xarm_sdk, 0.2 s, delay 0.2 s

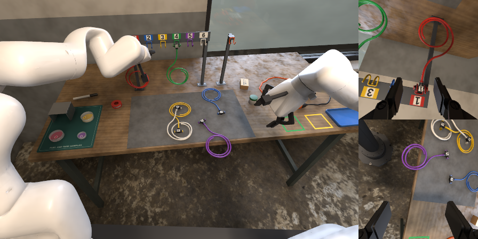R 493 -308 189, 10 43 -90, 92 31 25, 89. L 745 197 271, 81 10 -58, -26 94 -20, 54. Camera -23 2 704, 68 2 -73, 3 -100 0
right.set_servo_cartesian([492.9, -308.4, 189.2, 164.3, -21.1, 114.7])
right.set_gripper_position(850)
left.set_servo_cartesian([745.2, 197.2, 271.0, -161.1, 52.4, -149.4])
left.set_gripper_position(519)

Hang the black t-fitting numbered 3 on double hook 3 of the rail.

right.set_servo_cartesian([493.0, -308.2, 189.2, 164.2, -21.1, 114.7])
left.set_servo_cartesian([695.3, 161.1, 225.0, -140.3, 22.0, -111.1])
left.set_gripper_position(185)
